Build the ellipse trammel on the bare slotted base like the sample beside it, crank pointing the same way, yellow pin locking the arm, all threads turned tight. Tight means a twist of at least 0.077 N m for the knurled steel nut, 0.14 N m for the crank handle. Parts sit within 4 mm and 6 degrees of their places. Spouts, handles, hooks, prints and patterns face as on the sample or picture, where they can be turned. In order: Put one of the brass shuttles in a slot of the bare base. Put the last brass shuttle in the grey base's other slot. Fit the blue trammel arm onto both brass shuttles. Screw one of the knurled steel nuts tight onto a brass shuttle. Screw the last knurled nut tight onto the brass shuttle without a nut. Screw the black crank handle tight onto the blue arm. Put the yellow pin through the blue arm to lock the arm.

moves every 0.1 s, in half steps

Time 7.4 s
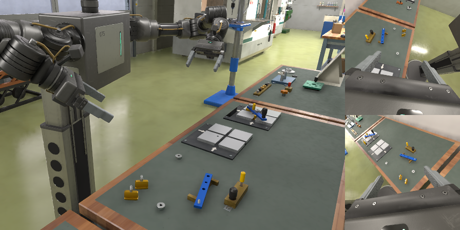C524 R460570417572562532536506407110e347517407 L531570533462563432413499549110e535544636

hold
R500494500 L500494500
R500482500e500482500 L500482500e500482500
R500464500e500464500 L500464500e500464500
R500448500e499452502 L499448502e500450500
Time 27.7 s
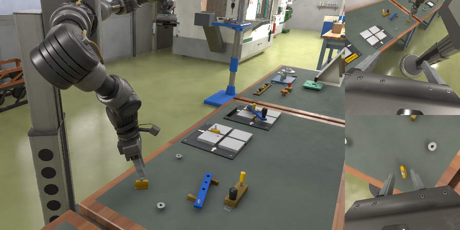C524 R480637446527596502508500400042e447533392 L494552630498563422400499502110e434520701

R499512502500500500496
R499524502500500500490
R499542502
R499550502
R499544502
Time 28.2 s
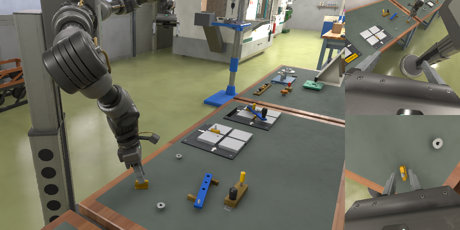C524 R480645446527596502508500400032e451536394 L494552630498563422400499502110e434520701

R500528500
R498516499
R497508501500500500497
R500502500500500500497
hold
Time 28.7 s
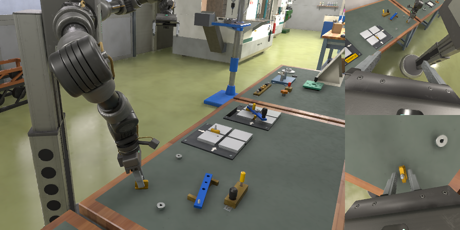C524 R480648446527596502508500400029e454538395 L494552630498563422400499502110e434520701

hold
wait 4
R500500500500500500471
hold
hold
hold
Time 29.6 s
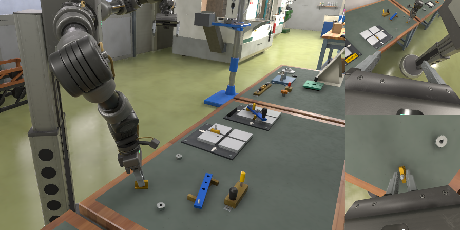C524 R480648446527596502508500400012e454538395 L494552630498563422400499502110e434520701

hold
hold
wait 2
R500486500500498500500
R502470504500494500500
R514452515500488500500
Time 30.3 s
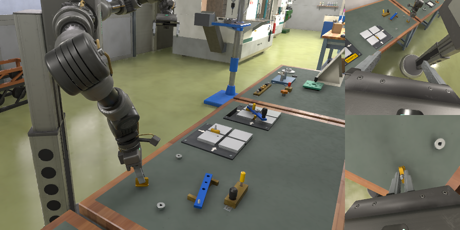C524 R480645447527596503511500401010e452536394 L494552630498563422400499502110e434520701

R528442529500482500500
R553448551498478499500
R573464567498474499500
R587482582500470500500
R590494584500470500500
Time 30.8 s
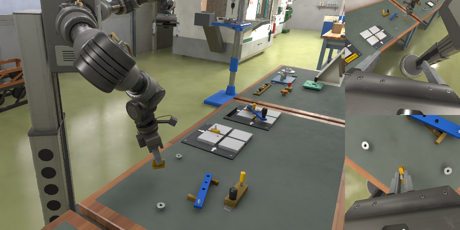C524 R495636461526596509532500405010e465536399 L494552630498563422400499502110e434520701

R591498587500470500500
R589498585500470500500
R588498584500470500500
R589498585500470500500
R589498585500470500500
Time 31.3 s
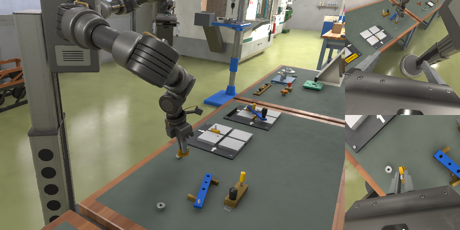C524 R518636482522596515555500416010e489539416 L494552630498563422400499502110e434520701

R589498585500470500500
R589498585501470498500
R588498584499470497500
R588502584499470497500
R585510580500472500500
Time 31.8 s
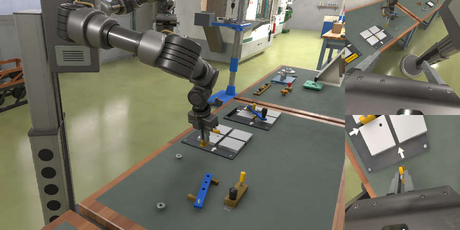C524 R540636503518596520574500433010e505540437 L494552630498563422400499502110e434520701

R570524567500476500500
R556534553501478498500
R531536529501484498500e516520547
R512530511501492498500e507512525
R498520499e502508508
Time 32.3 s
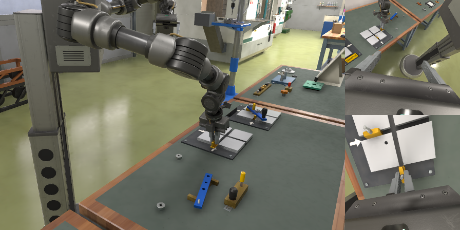C524 R550644513515596523583500444010e511544452 L494552630498563422400499502110e434520701

R497510498
hold
hold
hold
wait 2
R500500500
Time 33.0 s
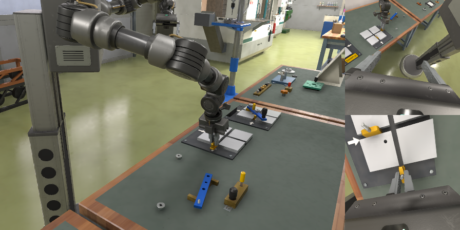C524 R549645513515596523583500444010e511545452 L494552630498563422400499502110e434520701

R501504498
R502508501
R502506504
R503504507
R504500508
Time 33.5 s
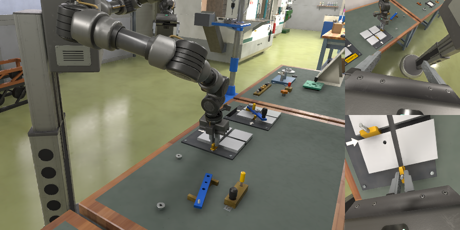C524 R550646513515596523583500444010e511546454 L494552630498563422400499502110e434520701

R504500508
R506500509
R504500508
R502500504
hold
hold
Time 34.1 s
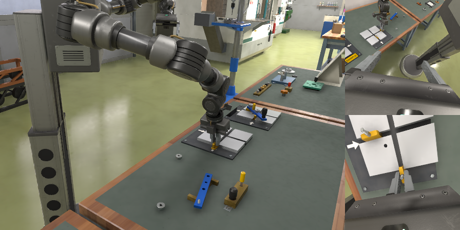C524 R551646515515596523583500444010e512546456 L494552630498563422400499502110e434520701

R506500509
R512498518
R520498528
R521498534
R524498536
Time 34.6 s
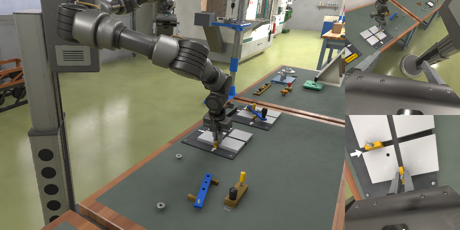C524 R555646520515596523583500444010e513546461 L494552630498563422400499502110e434520701

R522498535498500499500
R518498527
R514498519
R508498513
R504498508
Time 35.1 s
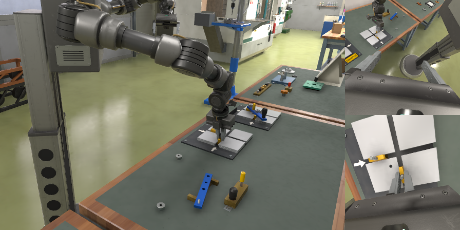C524 R559646526515596522583500444010e515547469 L494552630498563422400499502110e434520701

hold
hold
hold
R502498501
hold
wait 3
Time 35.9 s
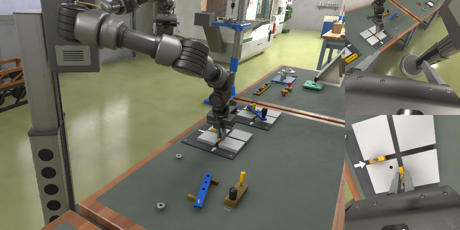C524 R559646526516596522583500444010e515547470 L494552630498563422400499502110e434520701

hold
hold
hold
R498498499
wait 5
R498500499500500500517
hold
hold
hold
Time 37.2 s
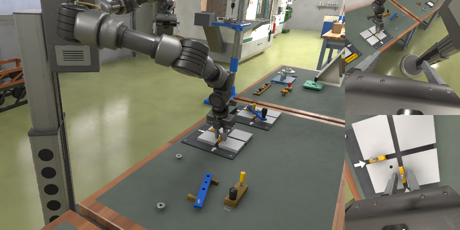C524 R559646526516596522583500444027e515547470 L494552630498563422400499502110e434520701

hold
hold
R500486500
R499470497
R498452492
R493444478500498500504
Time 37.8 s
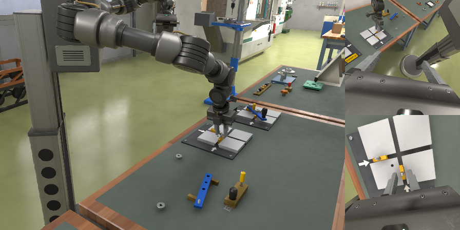C524 R559640525516596522583499444027e515544467 L494552630498563422400499502110e434520701

R483448450502496501500
R473460419502492501508
R465476396503490499500
R463488387503488499504
R463496385503488499500
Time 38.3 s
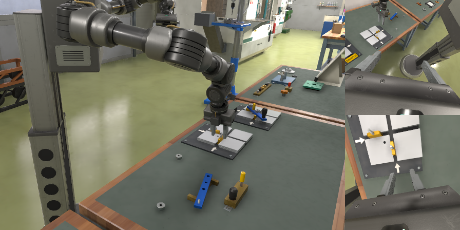C524 R551632503514596525587500450039e510537446 L494552630498563422400499502110e434520701

R463498385503488499505
R462500386503490499500
R462500386503490499504
R463500385503490499500e437486418
R463500385503488499504e437486425
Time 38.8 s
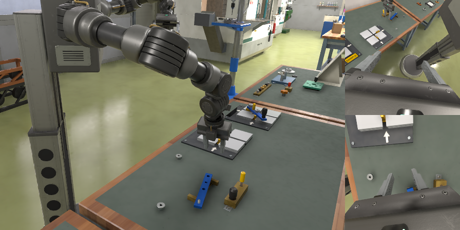C524 R542632475513595528591500459052e495534422 L494552630498563422400499502110e434520701

R461504384503488499500e435490431
R463508387503490499504e437496440
R468516398503490499500e447502454
R473528416503492499500e457506468
R481532446501494498500
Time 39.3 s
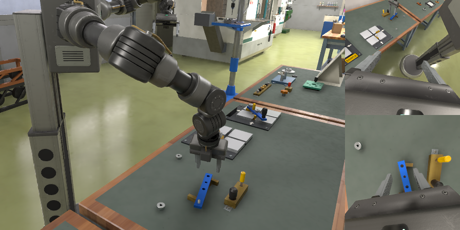C524 R534636450511594532594500466056e481533409 L493552630498563422400499502110e434520701

R491530474500496500500
R497522493
R500512500
hold
R500502500
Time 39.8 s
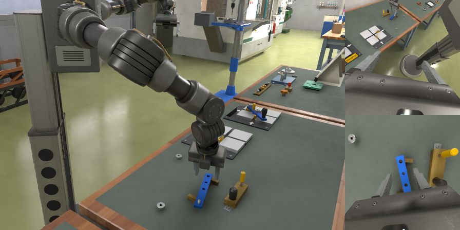C524 R534640448511594532595500468056e480535408 L494552630498563422400499502110e434520701

R500500500
hold
hold
R498510499500500500496
R498520496500500500490
R496534495
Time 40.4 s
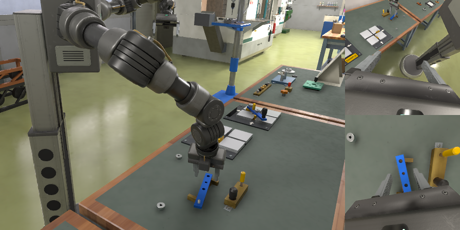C524 R533642448511594532595500468053e481536409 L494552630498563422400499502110e434520701

R499538494500500500491
R499534497
R500522500
R499512502
hold
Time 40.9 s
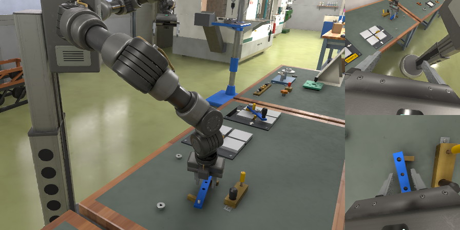C524 R533649448510594532595500468044e482540411 L494552630498563422400499502110e434520701

R500502500
hold
hold
R501500498500500500460
R500500500500500500460
R500500500500500500460
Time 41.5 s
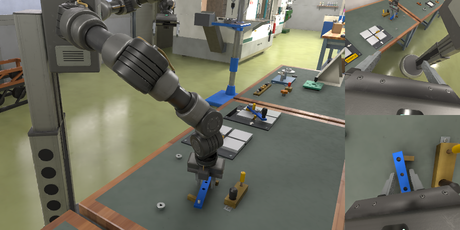C524 R533649448511594532595500468030e482540411 L494552630498563422400499502110e434520701

R500500500500500500470
hold
hold
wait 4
R498486499
R499470502
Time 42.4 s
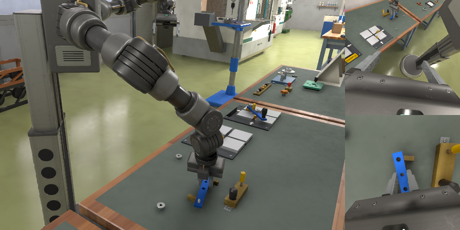C524 R533648447511594532595500468024e482540411 L494552630498563422400499502110e434520701

R501442506
R501422513500498500500
R507416529500496500500
R512426550500494500500
R520450574500490500500
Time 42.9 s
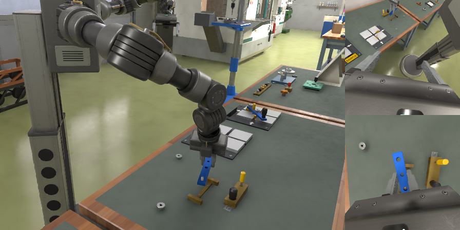C524 R535631454510594532596499470024e480532408 L493552630498563422400499502110e434520701

R528468594500486500500e555484543
R530486608499482502500
R531494611499482502500
R528498611500480500500
R530498612501480498500
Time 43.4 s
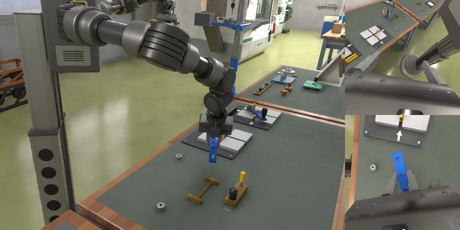C524 R542628481505594533599500486024e495531422 L494552630498563422400499502110e434520701

R529500610500482500500
R529500610500482500500
R529498610500482500500
R531498611500482500500
R531500611500482500500
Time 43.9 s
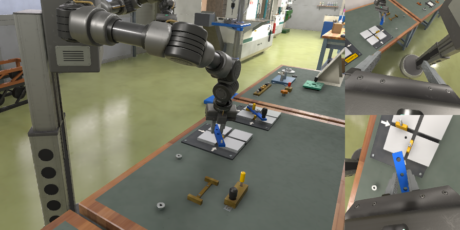C524 R550628508499594533600501501024e510533444 L494552630498563422400499502110e434520701

R531502611501482498500
R527508609499482497500
R526516603498482499500
R523528584500484500500
R516534557500488500500
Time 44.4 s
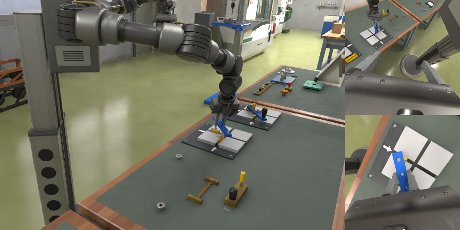C524 R556632533494594533599501516024e517536472 L494552630498563422400499502110e434520701

R508534530
R502526511499496497500
R500516500
R499508497
hold
